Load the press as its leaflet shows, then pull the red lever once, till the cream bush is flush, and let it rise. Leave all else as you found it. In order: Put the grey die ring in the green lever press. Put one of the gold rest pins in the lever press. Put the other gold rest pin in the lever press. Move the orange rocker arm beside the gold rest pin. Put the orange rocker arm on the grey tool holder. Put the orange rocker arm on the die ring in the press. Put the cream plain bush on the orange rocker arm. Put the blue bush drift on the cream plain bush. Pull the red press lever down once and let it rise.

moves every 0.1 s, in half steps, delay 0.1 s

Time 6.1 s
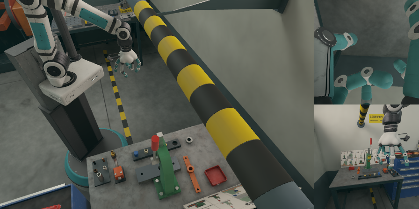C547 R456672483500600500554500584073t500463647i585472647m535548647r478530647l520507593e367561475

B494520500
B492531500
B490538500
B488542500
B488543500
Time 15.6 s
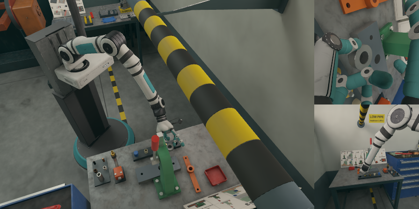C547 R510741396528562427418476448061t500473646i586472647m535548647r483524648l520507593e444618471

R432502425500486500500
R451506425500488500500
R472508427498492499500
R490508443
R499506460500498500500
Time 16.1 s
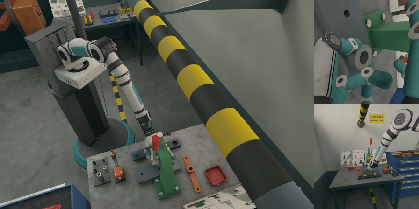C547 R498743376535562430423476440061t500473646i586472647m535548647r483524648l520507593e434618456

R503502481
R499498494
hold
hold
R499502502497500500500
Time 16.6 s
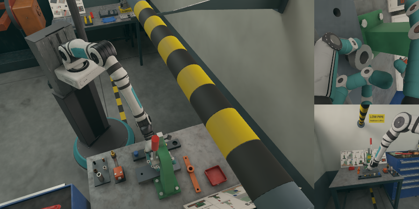C547 R499744372536562430424476440061t500473646i586472647m535548647r483524648l520507593e433621453

R497504503494500501500
R497504503494500501500
R497502500
R499504502500506500500
R499502502500510500500
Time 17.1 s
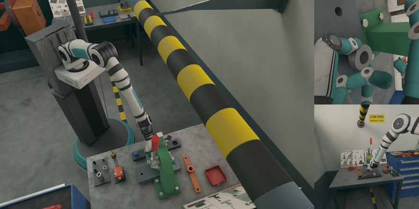C547 R499746372535560428424474441061t500473646i586472647m535548647r483524648l520507593e434622454

R502500501500516500500
R500498500500522500500
R499498502500524500500
R499498502500522500500
R502500501500520500500
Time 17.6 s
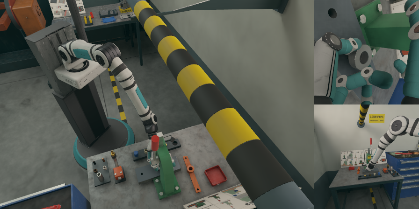C547 R499746372522560423414474456061t500473646i586472647m535548647r483524648l520507593e437625456

R500500500500516500500
R499498502
hold
hold
hold
R497502500500504500500
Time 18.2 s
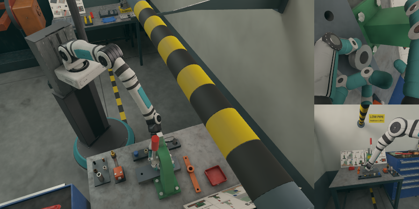C547 R499747372515560421411474463061t500473646i586472647m535548647r483524648l520507593e440628458

R499506502500508500500
R500506500500510500500
R500506500500510500500
hold
hold
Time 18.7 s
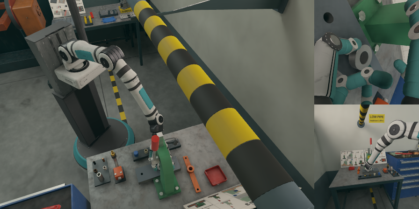C547 R499749372509560421409474470061t500473646i586472647m535548647r483524648l520507593e441631459

R497496500
hold
Rt500490500r497504500
Rt500490499r496506500
Rt500491498
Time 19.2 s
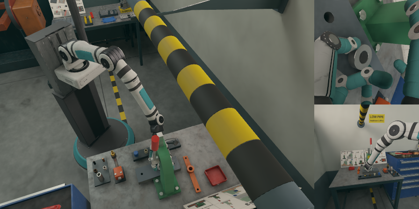C547 R499749372509560421408473470064t500469646i586472647m535548647r482525648l520507593e441631459

Rt500494500r497505500
Rt500499501r499501499
hold
Rt500502501
Rt500503501
Rt500503502
hold
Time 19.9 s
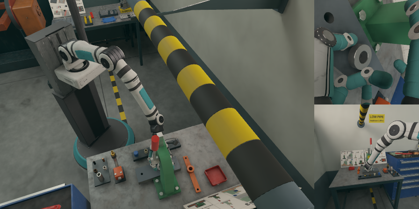C547 R499749372509560421408474470071t500464647i586472647m535548647r479529647l520507593e441631459

Rt500500501
Rt500497499
Rt500495498
Rt500493497
Rt500493497
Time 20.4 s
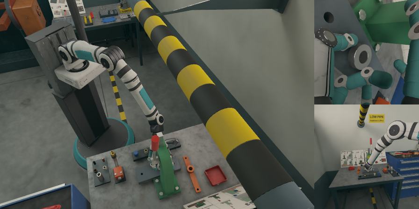C547 R499749372509560421408474470072t500464646i586472647m535548647r479529647l520507593e441631459

R496492507
R496478517t500499501
R489466538t500503502
R480466564t500504502r499500499
R482470581500496500500t500504501
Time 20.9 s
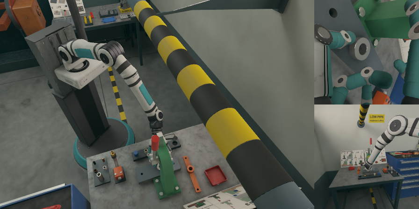C547 R497744378509560421408474470074t500460646i586472647m535548647r479529647l520507593e441626461

R493474590503492500500
R507484594503488500500
R517498595506486499500
R521510590506484499500
R520518582506484499500
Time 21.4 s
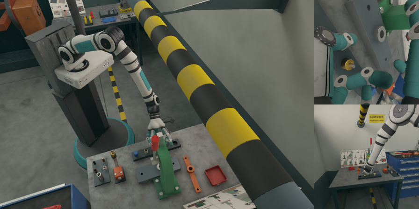C547 R499740404517562424412475460072t500463646i586472647m535548647r478529646l520507593e442613472

R516520565506488499500
R510514545503492500500
R504508524
R501502508501498498500
hold
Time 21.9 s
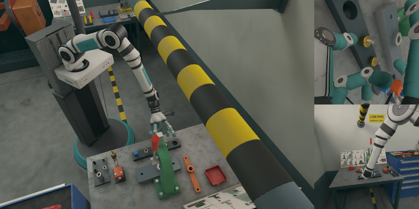C547 R502745417524564427416476452072t500463646i586472647m535548647r478529646l520507593e445613479

hold
hold
R497498500t500510500r504495501
hold
Rr504495500
Rt500503500r504495499
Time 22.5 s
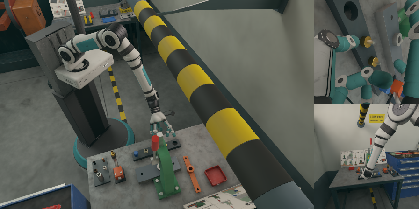C547 R502745417524564427416477452065t500470646i586472647m535548647r481527647l520507593e445613479

hold
hold
hold
hold
hold
R502506486
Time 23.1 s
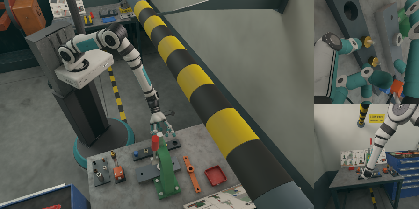C547 R502745417524564427416477452059t500473646i586472647m535548647r484522646l520507593e445613479

R505516473
R508522465
R508522465
R506518468499500502500
R505512475
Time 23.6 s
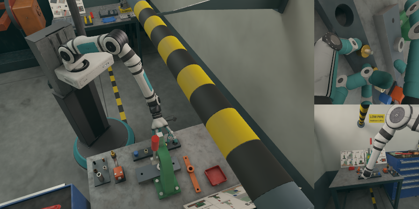C547 R505750409524564427416476452059t500473646i586472647m535548647r484522646l520507593e446618475

R502506488
R498500496
hold
hold
Rt500508500r503495500
hold
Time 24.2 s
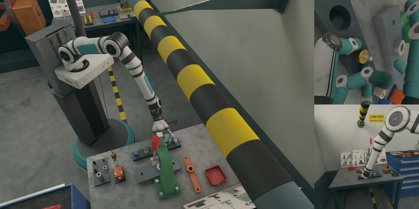C547 R505751407523564427416476452059t500474646i586472647m535548647r484522646l520507593e446621473

Rr503495500
Rt500503500r503496500
Rt500502500
Rt500503500r502497500
Rt500504499r503496499
Rt500505499r504495498
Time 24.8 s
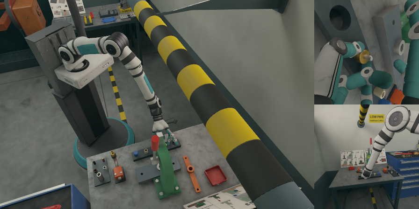C547 R505751407523564427416476452049t500481647i586472647m535548647r488516647l520507593e446621473

Rt500505498r505494497
Rt500505497r505493496
Rt500505496r505492495
Rt500504495
R497494500
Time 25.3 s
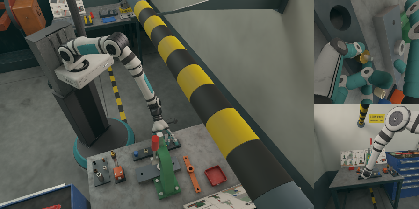C547 R505751407523564427416476452048t500482646i586472647m535548647r490516647l520507593e446621473

R497480500
R498464499
R499446494
R503440484501502498500
R515460457501506498500
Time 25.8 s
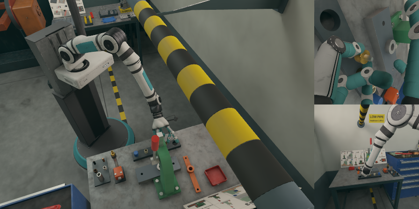C547 R506743406523564427416476452048t500481645i586472647m535548647r490515647l520507593e444616474

R525486430500508500500
R529502418500508500500
R528506419500508500500
R525510427500506500500
R518510437
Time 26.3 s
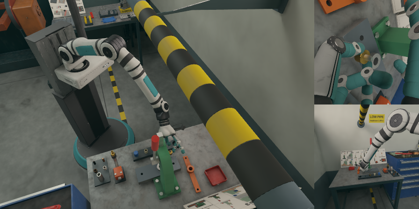C547 R513741389518564426413476458048t500481645i586472647m535548647r490515647l520507593e444622468

R513508453500502497500
R507504470
R503502487
hold
R497498500
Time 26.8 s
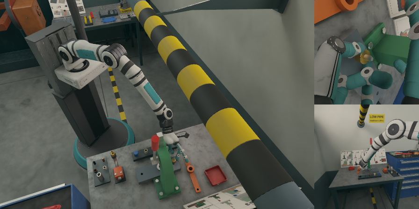C547 R517743378517564425412477459048t500481645i586472647m535548647r490515647l520507593e444631463

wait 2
R498500499
R498502499
R497506500
R497508500
R497514500
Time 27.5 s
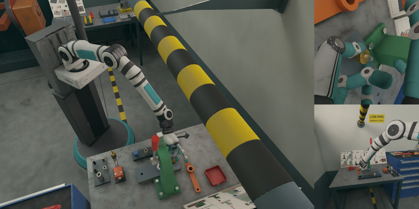C547 R517744378517564425412477459048t500481645i586472647m535548647r490515647l520507593e444632463

R497516500
R497518500
R497516500
R497508500
hold
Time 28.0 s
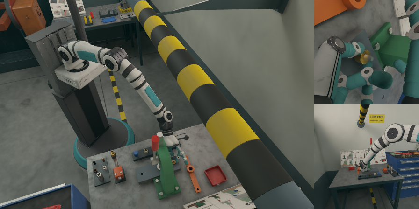C547 R517749378517564425412477459048t500481645i586472647m535548647r491515647l520507593e444636462

R497498500
hold
hold
hold
Rt500493500r497505500
Rt500490500
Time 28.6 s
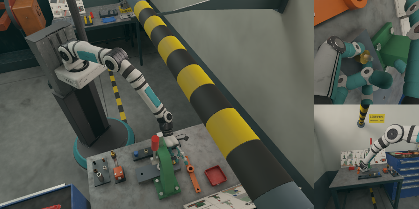C547 R516749378518564425412477459048t500481645i586472647m535548647r491515647l520507593e444636462

Rt500491499r497505500
Rt500496501r496505500
Rt500501501r496503500
Rt500502502r497501500
hold
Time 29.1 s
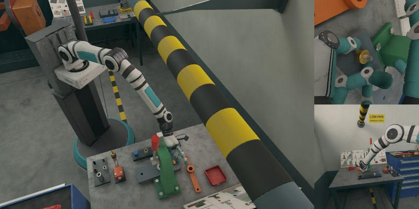C547 R516749378518564425412477459059t500472645i586472647m535548647r486522646l520507593e444636462

hold
hold
R495484512
R491470526
R482462550
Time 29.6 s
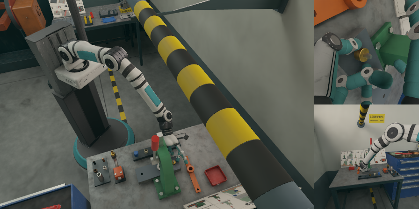C547 R516747380518564425412477459059t500474646i586472647m535548647r484522646l520507593e444635463

R471464569
R454468577500498500500
R440476575500496500500
R430490569502494501500
R425504565502492501500
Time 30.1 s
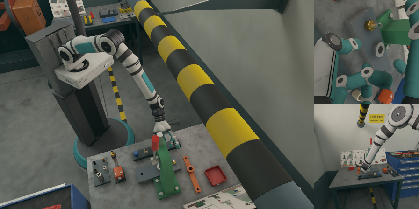C547 R505740398520564426413477457059t500474646i586472647m535548647r484522646l520507593e443616470

R427516559500492500500
R437522551499494502500
R454520537
R470512524500498500500
R483506512
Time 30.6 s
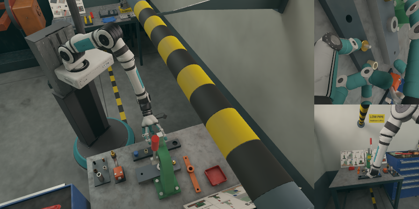C547 R489744412524564427415476452059t500474646i586472647m535548647r484522646l520507593e441609474

hold
hold
hold
R502506486
R506516474
R508522465
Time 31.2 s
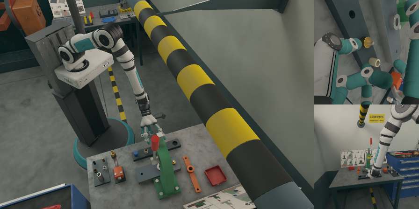C547 R489745411524564427416477452059t500474646i586472647m535548647r484522646l520507593e441610473

R509520464
R506518468502500501500
R505514475
R502506486
hold
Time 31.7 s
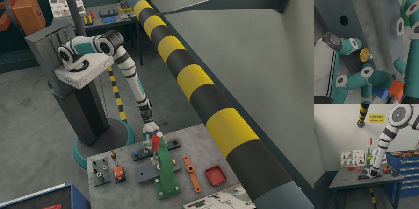C547 R491751403523565427416476452059t500474646i586472647m535548647r484522646l520507593e442616468

hold
hold
Rt500508500r503495500
hold
Rr504495500
Rr503496500
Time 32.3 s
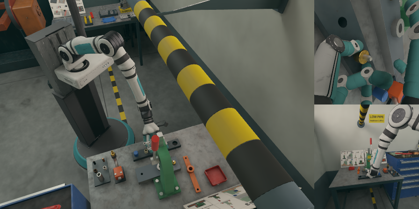C547 R491751402523565427416476452055t500477646i586472647m535548647r485520646l520507593e442617468

Rt500502500
Rt500503500r503497500
Rt500504500r504495499
Rt500504499r505494498
Rt500504498r505492497
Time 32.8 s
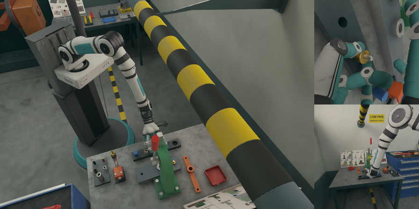C547 R491751402523565427416476452049t500481647i586472647m535548647r489516648l520507593e442617468

Rt500504497r504491495
Rt500504496r503492496
hold
R497494500
R497480500
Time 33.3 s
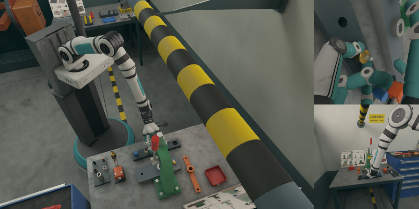C547 R491751402523565427416476452048t500481646i586472647m535548647r490515648l520507593e442617468

R497462500
R494444495
R486438483500498500500
R465458458500494500500
R448486434500492500500
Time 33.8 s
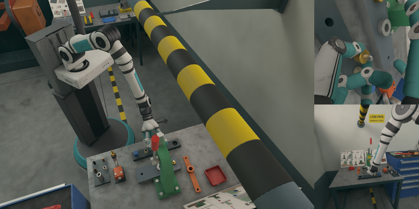C547 R490741401524565428416476451048t500481646i586472647m535548647r490515648l520507593e437608469

R440502422500490500500
R439504420498490499500
R440504422500490497500
R447504422501490498500
R465508424500492500500
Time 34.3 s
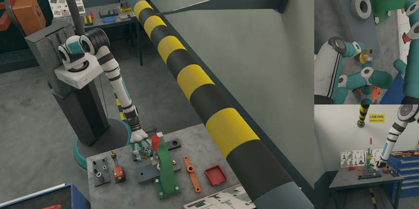C547 R476740381531564430421476444048t500481646i586472647m535548647r490515648l520507593e426607454

R484512429
R498510449
R503504469
R503500487
R500498497498498499500
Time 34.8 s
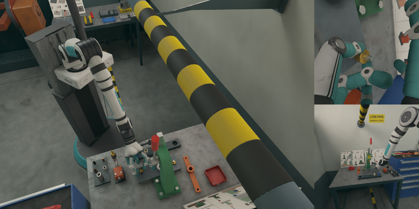C547 R472743364533565431423476441048t500481646i586472647m535548647r490515648l520507593e421613446

R499498502
R499498502500500500500
hold
hold
hold
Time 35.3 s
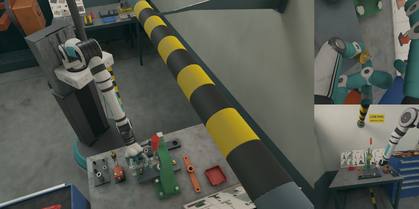C547 R472743364534564431423476440048t500481646i586472647m535548647r490515648l520507593e421613445

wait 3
R499498502
hold
hold
R497500503499500502500
R497502503496500505500
R499504502
R500508500
R499512502
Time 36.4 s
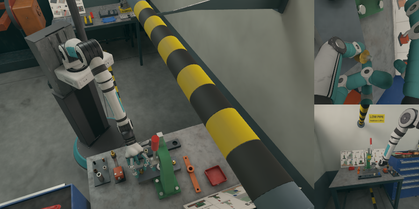C547 R473744364532564430424474441048t500481646i586472647m535548647r490515648l520507593e421614445

R499516502
R499518502
R499518502
hold
R499500502
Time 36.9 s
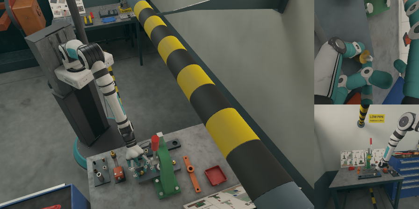C547 R472749364532564430424474441048t500481646i586472647m535548647r490515648l520507593e422618444

hold
hold
Rt500492499i497501501m507510500r497505500
Rt500492498i486504504m507510499
Rm507509499
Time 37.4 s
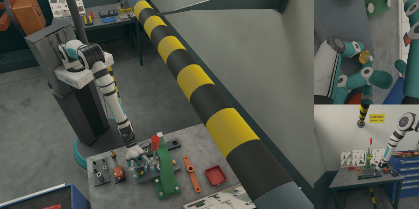C547 R472749364532564430424474441051t500480645i585472647m536550647r490516647l520507593e422618444

Rt500494500i486505504m505507500r496505500
Rt500497502i486505503r497503500
Rt500499502i488504502m503504500r498501499
Ri491503501m503504500
Rt500501501i494502500
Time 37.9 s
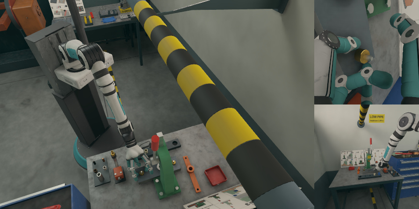C547 R473749364532564430424474441071t500471646i563480652m545562647r485521647l520507593e422618444

Ri495502499
Ri496501499
Ri496501499
Rt500499501i495501499
Ri495502499
R494490508t500498501i495502499
R490478518t500498500i496502498
R487470534i496501498
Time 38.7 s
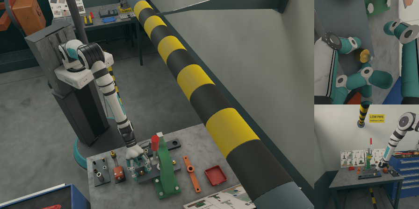C547 R472749365532564430424474441073t500471647i552483651m547564647r485521646l520507593e422618444

R483470548t500501499i496501498
R483474558i495501498
R484472562500498500500i495502498
R503452565497490503500
R522428568496480507500i498501499
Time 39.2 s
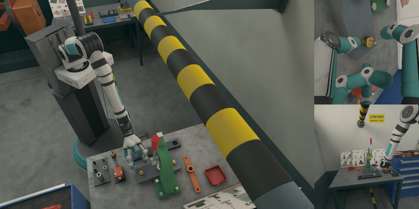C547 R468741378533564430424474440074t500471646i545485647m547564647r485521646l520507593e422607450

R537420575495466519500
R547426581493452530500
R551440579489442538500
R552454572488436539500
R550466565487434541500
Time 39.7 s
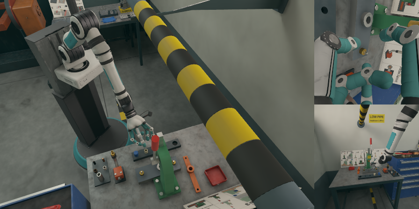C547 R477724397542567438451459423073t500471646i543486646m547564647r485521646l520507593e418589466

R548472558485434540500
R545478553482434537500
R543482549481434536500
R539484543482434534500
R538486542482434534500
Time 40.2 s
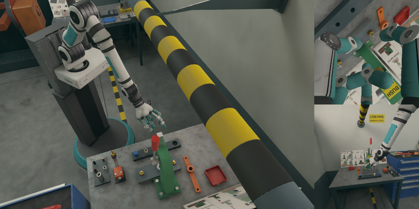C547 R492716415548576456528440425073t500471646i543486646m547564647r485521646l520507593e417582475

R536486538480434533500
R535488537480434533500
R530490530483440527500
R527492527484448523500
R525494526485446521500
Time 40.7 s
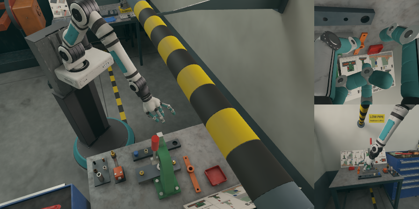C547 R500714425546583470576445466073t500471646i543486646m547564647r485521646l520507593e418581478

R528494523484438523500
R532494524481430526500
R530494520480430527500
R527496517481430526500
R528498513482430524500
